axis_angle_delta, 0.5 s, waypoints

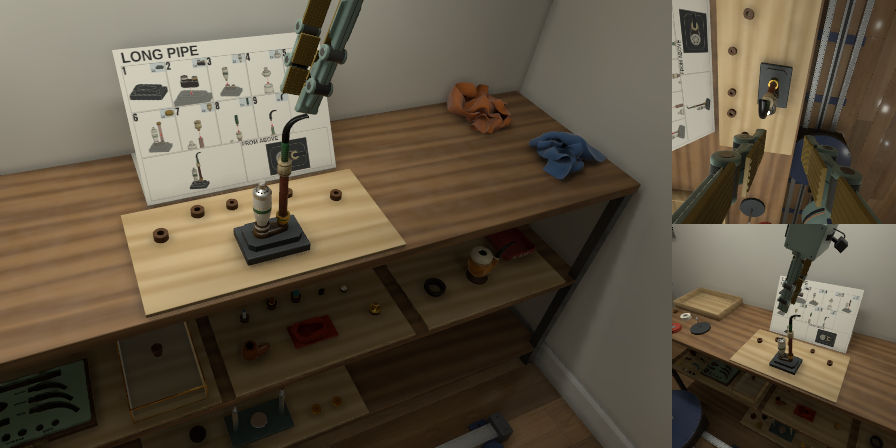R 746 321 353, -31 0 -95, 0 -100 0, 47. Camera 453 -324 732, 37 64 -67, 90 -43 9

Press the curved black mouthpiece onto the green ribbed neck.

position: 0.0 -6.0 1.3; rotation: -0.01 -1.00 -0.02 6.5; gripper: 6.1
